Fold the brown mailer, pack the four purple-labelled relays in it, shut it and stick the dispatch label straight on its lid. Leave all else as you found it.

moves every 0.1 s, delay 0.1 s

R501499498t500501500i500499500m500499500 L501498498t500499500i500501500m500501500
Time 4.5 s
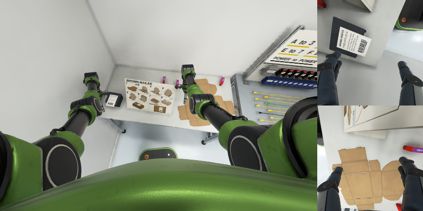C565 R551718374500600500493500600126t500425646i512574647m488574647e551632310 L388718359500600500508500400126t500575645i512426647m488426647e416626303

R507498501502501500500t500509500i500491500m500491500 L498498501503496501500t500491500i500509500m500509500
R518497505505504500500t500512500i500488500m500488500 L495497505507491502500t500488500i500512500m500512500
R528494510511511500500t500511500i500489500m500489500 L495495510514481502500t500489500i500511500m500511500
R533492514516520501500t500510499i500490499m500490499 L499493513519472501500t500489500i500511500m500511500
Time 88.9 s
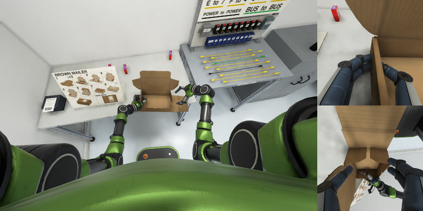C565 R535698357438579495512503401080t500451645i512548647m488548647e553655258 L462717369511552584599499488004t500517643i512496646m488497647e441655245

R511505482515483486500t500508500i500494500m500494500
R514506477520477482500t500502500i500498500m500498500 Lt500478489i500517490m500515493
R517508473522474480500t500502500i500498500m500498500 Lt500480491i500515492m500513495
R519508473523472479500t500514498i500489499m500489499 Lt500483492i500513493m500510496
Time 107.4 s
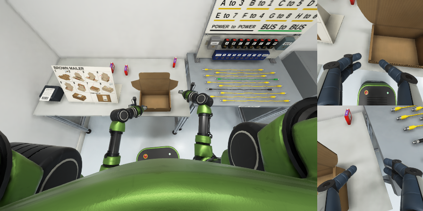C565 R555691366514576563598500479062t500460645i512538647m488539647e550654240 L463691334494582556600504504040t500529645i512472646m488472647e439652217

R566488541484513500500 L502493460481492503500
R562488545485512500500 L502495475488495502500
R557488550486512500500 L501498488
R551489556488511500500
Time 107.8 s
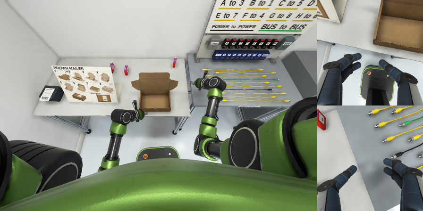C565 R578687380521586546594496465062t500460645i512539647m488539647e556654263 L463689321486592538599510512040t500529645i512472646m488472647e436651214

R545489558489510500500
R537491552491508500500
R527492541493506500500
R515495524
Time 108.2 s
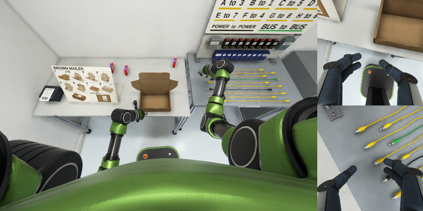C565 R593685398525592531589491455062t500460645i512539647m488539647e565645289 L463689320486592536599510512040t500529645i512472646m488472647e436651214

hold
R501498501
hold
hold
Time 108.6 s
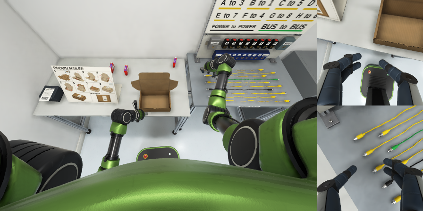C565 R596684402525592529588490454062t500460645i512539647m488539647e568640297 L463689320486592537599510512040t500529645i512472646m488472647e436651214

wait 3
R499499499
hold
hold
R499499499 B503501502
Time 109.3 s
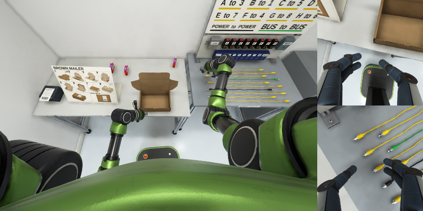C565 R596684402525592529588490454062t500460645i512539647m488539647e568640297 L463689320486592537599510512040t500529645i512472646m488472647e436651214

B510504505
B522507511
B534511516
B543514521
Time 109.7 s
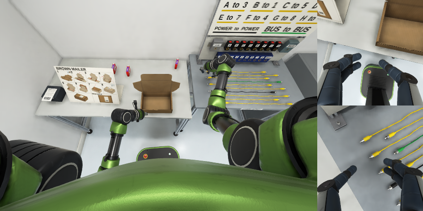C565 R595683403525592530588491454062t500460645i512539647m488539647e568640297 L463689321486592537599510512040t500529645i512472646m488472647e435651216

R497502504499500500500 B550517524
B554519527
R499499499 B555519528
B553519527
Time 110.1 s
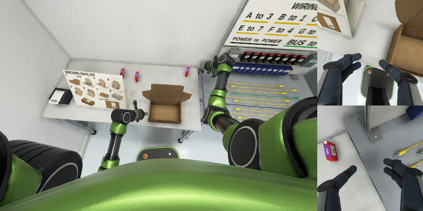C565 R595684402525592529588490454062t500460645i512539647m488539647e570640293 L463689320486592536599510512040t500529645i512472646m488472647e437651212

B549517525
B543514521
L500499497 B534511517
L501499497500500500500 B523508511
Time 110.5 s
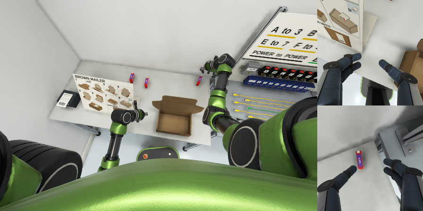C565 R596684401525592529588490454062t500460645i512539647m488539647e570640293 L464689319486592536599510512040t500529645i512472646m488472647e437651211

B511504506
hold
hold
hold
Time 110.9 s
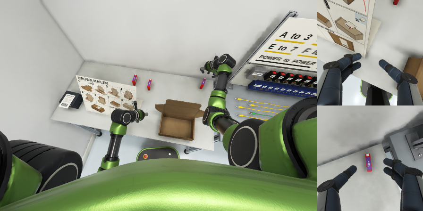C565 R596684401525592529588490454062t500460645i512539647m488539647e569641295 L464689319486592536599510512040t500529645i512472646m488472647e436651213

hold
hold
hold
hold
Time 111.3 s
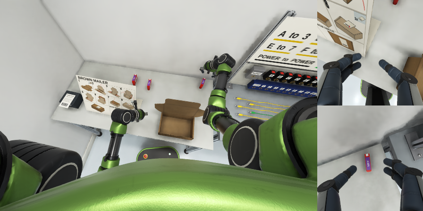C565 R596684402525592529588490454062t500460645i512539647m488539647e568640297 L463689320486592536599510512040t500529645i512472646m488472647e436651214

hold
hold
hold
hold
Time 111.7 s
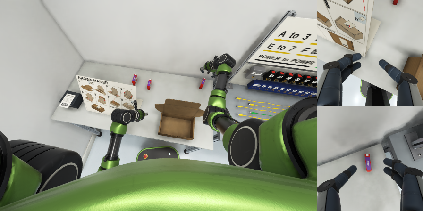C565 R596684402525592529588490454062t500460645i512539647m488539647e568640297 L463689320486592536599510512040t500529645i512472646m488472647e436651214

hold
R502513499
R504527498500501500500
R506539497
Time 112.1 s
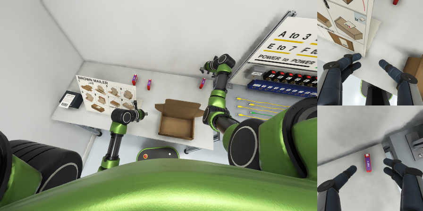C565 R596686402525592529588490454062t500460645i512539647m488539647e568640297 L463689320486592536599510512040t500529645i512472646m488472647e436651214

R506539498
R504527498501501499500
R502514499
hold
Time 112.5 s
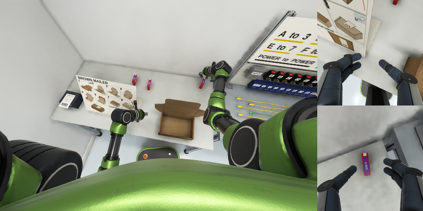C565 R598698402526592529588490453062t500460645i512539647m488539647e569640296 L463689320486592536599510512040t500529645i512472646m488472647e436651214

hold
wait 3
R500498499
hold
hold
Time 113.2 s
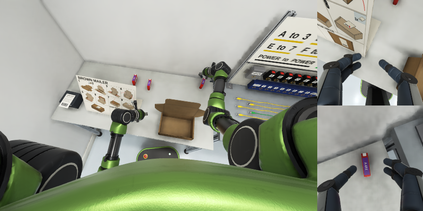C565 R598698402526592529587490453062t500460645i512539647m488539647e569641296 L463689320486592536599510512040t500529645i512472646m488472647e436651214

R500498499
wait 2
R499504499t500505500i500495500m500495500
R497510499
R495518500500499500500t500505500i500495500m500495500
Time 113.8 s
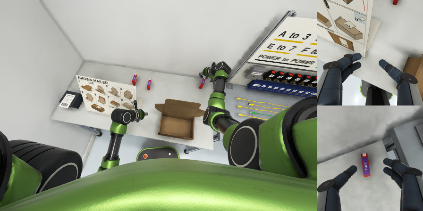C565 R598699402526592529587490453058t500462645i512537647m488537647e569640296 L463689320486592536599510512040t500529645i512472646m488472647e436651214

R493523500t500505500i500495500m500495500
R493527500t500505500i500495500m500495500
R494528500i500495500m500495500
R496525499t500504500i500495500m500495500
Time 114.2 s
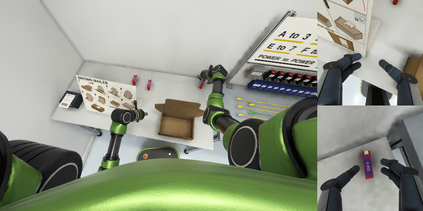C565 R596707402526592529588490453047t500468645i512531647m488531647e569640297 L463689320486592536599510512040t500529645i512472646m488472647e436651214

R498519499t500504500i500495500m500495500
R499511499t500504500i500495500m500495500
Rt500504500i500495500m500495500
Rt500504500i500495500m500495500
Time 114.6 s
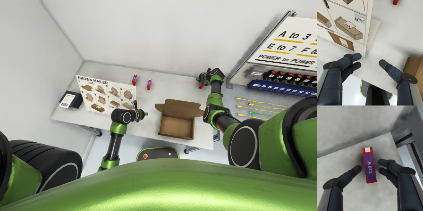C565 R595714402526592529588490453037t500472645i512526647m488526647e569639298 L463689320486592536599510512040t500529645i512472646m488472647e436651214

Rt500504500i500495500m500495500
Rt500504500i500495500m500495500
Rt500504500i500495500m500495500
Rt500504501i500495500m500495500
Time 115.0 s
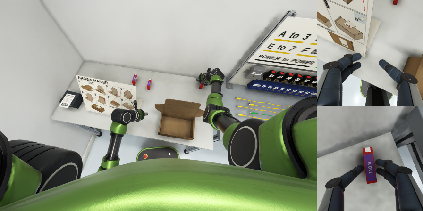C565 R595714402526592529588490453026t500477645i512520647m488520647e569639299 L463689320486592536599510512040t500529645i512472646m488472647e436651214

Rt500504501i500495500m500495500
Rt500504500i500495500m500495500
Rt500501500i500499500m500499500
Rt500507497i500495498m500495498
Rt500513495i500491496m500491496
R500492499t500517493i500487495m500487495
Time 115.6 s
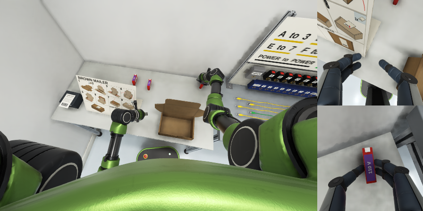C565 R595714402526592529588490453019t500481646i512516647m488516647e569639299 L463689320486592536599510512040t500529645i512472646m488472647e436651214

R500479499m500488495
R498462493500497500500i500487495
R494448480500492500500m500488495
R488448462500486500500
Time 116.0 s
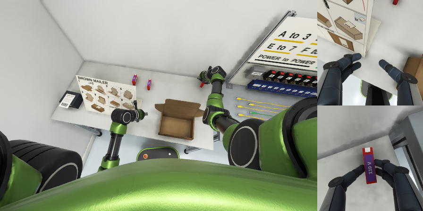C565 R595704400525592530589490456017t500482645i512515647m488515646e568641294 L463689320486592536599510512040t500529645i512472646m488472647e436651214

R483458444500479500500
R479472432499474500500
R477481426499471500500
R478486431499473500500
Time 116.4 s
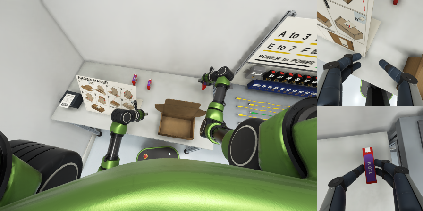C565 R589693384518592535597490478017t500482645i512515647m488515646e565648283 L463689320486592536599510512040t500529645i512472646m488472647e436651214

R481489442499478501500
R487493460499484501500
R493496478
R497499491
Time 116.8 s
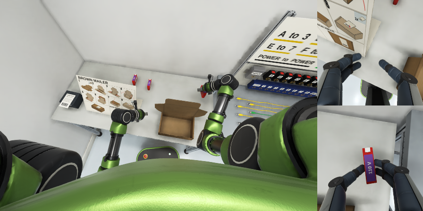C565 R583689366508592538600490502017t500482645i512515647m488515646e560653269 L463689320486592536599510512040t500529645i512472646m488472647e436651215

hold
hold
hold
B499500499
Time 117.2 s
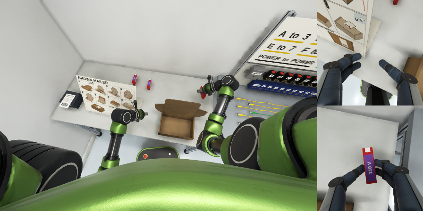C565 R583689365507592538599491504017t500482645i512515647m488515646e560653267 L463689320486592536599510512040t500529645i512472646m488472647e436651214

B490501489
B475503473
B460505458
B454507451
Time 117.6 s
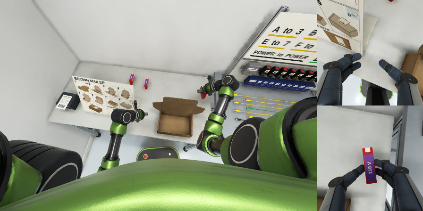C566 R583690363507593537599491504017t500482645i512515647m488515646e560653267 L464690318486592536599510512040t500529645i512472646m488472647e436651212

B457506454
B469504467
R497502506500500499500 B486501485
hold
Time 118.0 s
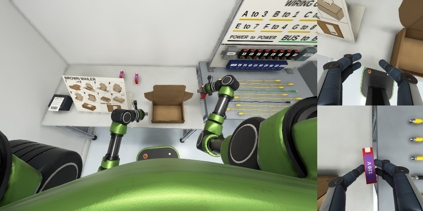C565 R582688367507592539600491504017t500482645i512515647m488515646e559653273 L463689322486592537599510512040t500529645i512472646m488472647e435651219

hold
hold
R501497495
hold
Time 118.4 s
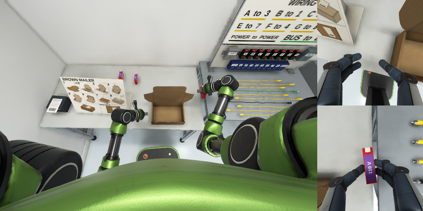C565 R583690364508592537599490504017t500482645i512515647m488515646e560653265 L463690319486592536599510512040t500529645i512472646m488472647e436651212

hold
hold
hold
hold
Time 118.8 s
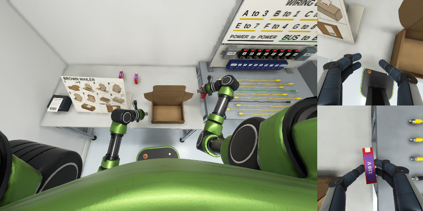C565 R583689365508592538599490504017t500482645i512515647m488515646e560653268 L463689320486592536599510512040t500529645i512472646m488472647e436651215

hold
hold
R499498496
R496498488
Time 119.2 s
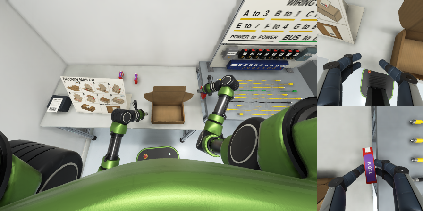C565 R583689365508592538599490504017t500482645i512515647m488515646e560653267 L463689320486592536599510512040t500529645i512472646m488472647e436651214

R492497476
R485494459500503501500
R477490446500506501500
R468488441497508499500
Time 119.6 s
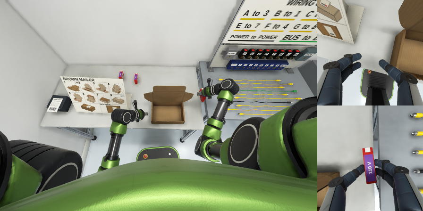C565 R580688356508592538600491502017t500482645i512515647m488515646e557654261 L463689320486592536599510512040t500529645i512472646m488472647e436651214

R460489443495509496500
R451492452492508492500
R443496461491506490500
R437499472494503491500
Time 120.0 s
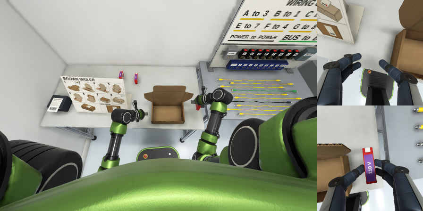C565 R566685338517594531599485493017t500482645i512515647m488515646e549655243 L463689320486592536599510512040t500529645i512472646m488472647e436651215

R433502482499500495500
R432504493505497502500
R434506503509496508500
R445507510509496511500
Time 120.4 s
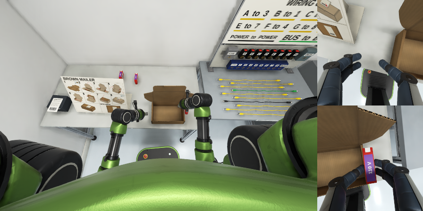C565 R544686333522593530598479493017t500482645i512515646m488515646e552653232 L463689320486592536599510512040t500529645i512472646m488472647e436651215

R459507513506497510500
R476505510503498507500
R489502506 L500500500
hold
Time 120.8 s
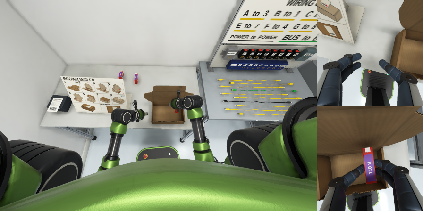C565 R530688337512592537599489495017t500482645i512515646m488515646e555653232 L463689320486592536599510512040t500529645i512472646m488472647e436651215

hold
R500500499
hold
R500505500
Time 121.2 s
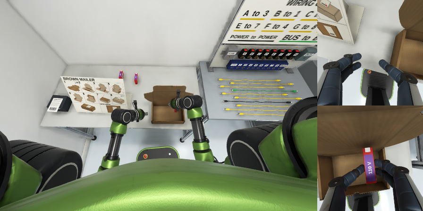C565 R530688337511592537599490495017t500482645i512515646m488515646e554653232 L463689320486592536599510512040t500529645i512472646m488472647e436651215

R500513501
R501526501
R501537500
R500546499
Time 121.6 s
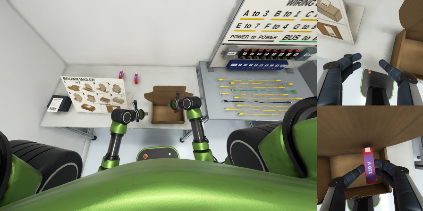C565 R530693337511592537599490495017t500482645i512515646m488515646e555653232 L463689320486592536599510512040t500529645i512472646m488472647e436651215

R500549499
R500544499501499501500
R500531499
R500518499
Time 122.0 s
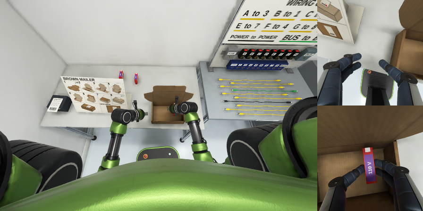C565 R530709338511592537599490495017t500482645i512515646m488515646e555653231 L463689320486592536599510512040t500529645i512472646m488472647e436651215

R500510499
hold
hold
R500500499
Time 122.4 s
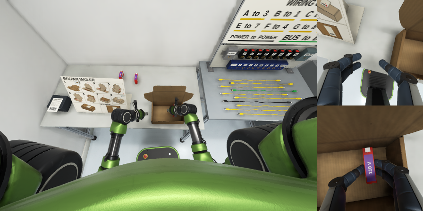C565 R530713337510592538599491496017t500482645i512515646m488515646e555653231 L463689320486592536599510512040t500529645i512472646m488472647e436651215

R500500499
hold
Rt500515495i500486495
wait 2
R500500500
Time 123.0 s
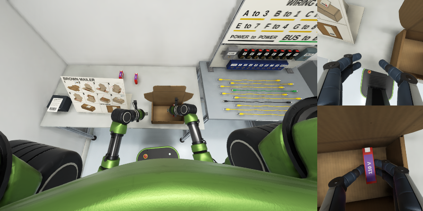C565 R530713337510592538599491496017t500481645i512515646m488515646e555653231 L463689320486592536599510512040t500529645i512472646m488472647e436651215

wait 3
Rt500508497i500493497m500494498
Rt500499500i500499500m500499500
Rt500498500i500501500m500501500
Rt500497500i500503500m500503500
Rt500497500i500504500m500504500
Ri500503500
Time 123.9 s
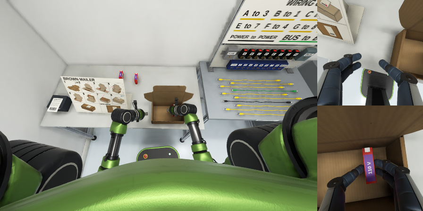C565 R530713338510592538599491496022t500478645i512517647m488517646e554653231 L463689320486592536599510512040t500529645i512472646m488472647e436651215

R500500499t500499500i500503500m500503500
Rt500501500
R501494499t500501500i500502500
R501483499m500501500
R499468497
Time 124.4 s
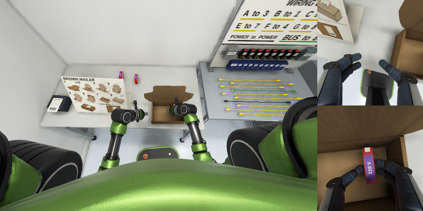C565 R530713337510592538599491496026t500478645i512521647m488521646e554653231 L463689320486592536599510512040t500529645i512472646m488472647e436651215

R495453494
R487448485500498499500
R477452473500495499500
R472464466500494500500
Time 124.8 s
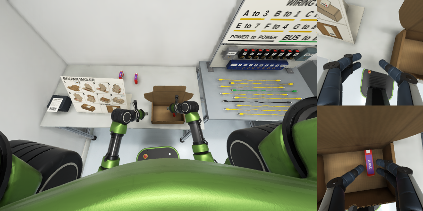C565 R528700336510592538600491496027t500478645i512521647m488521646e555653229 L463689320486592536599510512040t500529645i512472646m488472647e436651215

R473476467500494500500
R480487476
R488494487500497500500
R495498495
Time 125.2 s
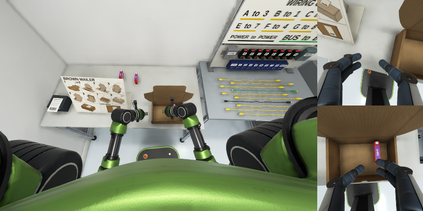C565 R519690325508592539599490503027t500478645i512521647m488521646e561651224 L463689320486592536599510512040t500529645i512472646m488472647e436651215

hold
hold
hold
B500503500
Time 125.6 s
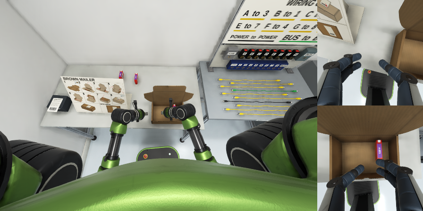C565 R518690324508592539599490504027t500478645i512521647m488521646e561651224 L463689320486592536599510512040t500529645i512472646m488472647e436651215

B501510498
B503521496
B504533494
B505544493
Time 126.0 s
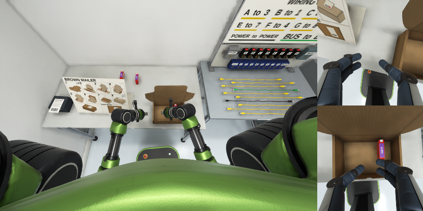C565 R517690325507592539600491504027t500478645i512521647m488521646e561651224 L462689320486592536599511512040t500529645i512472646m488472647e435651215

B507552492
B508559490
B508564489
B508567489
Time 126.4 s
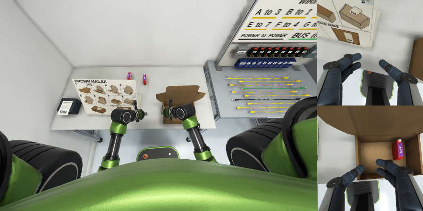C565 R518690324507592539599490504027t500478645i512521647m488521646e565651224 L463689320486592536599510512040t500529645i512472646m488472647e439651215

B509567489
B509566489
B508562489
B507557490
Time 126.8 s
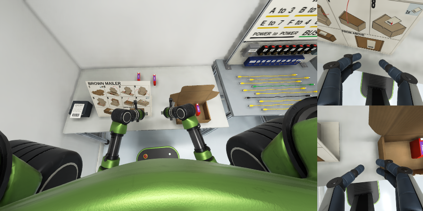C565 R518690324508592539599490504027t500478645i512521647m488521646e562651224 L464689320487592536599510512040t500529645i512472646m488472647e437651215

B506549492
B505540494
B503530495
B502519496
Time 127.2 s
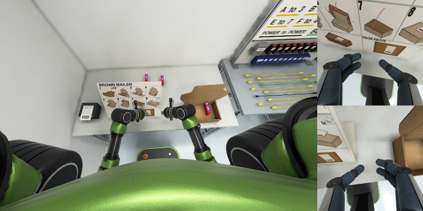C565 R519690324508592539599490504027t500478645i512521647m488521646e565651224 L464690320487592536599510512040t500529645i512472646m488472647e439651215

hold
hold
hold
hold
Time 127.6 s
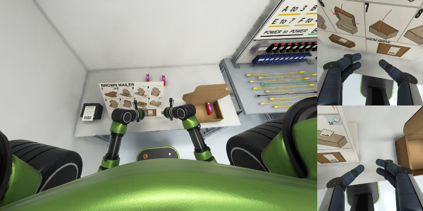C565 R519690324508592539599490504027t500478645i512521647m488521646e562651224 L464689320486592536599510512040t500529645i512472646m488472647e436651215

hold
hold
R501491507t500495500i500505500m500505500
R506480516499501500500t500486500i500513500m500513500
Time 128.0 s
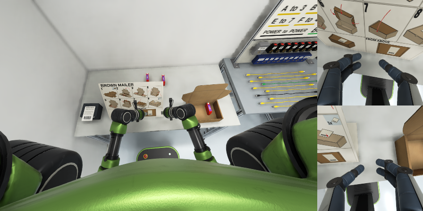C565 R518690324508592539599490504027t500478645i512522647m488521646e562651224 L463689320486592536599510512040t500529645i512472646m488472647e436651215

R512467530499502500500t500483500i500517500m500517500
R517458540499502501500
R520455548499501502500
R522456553500500504500
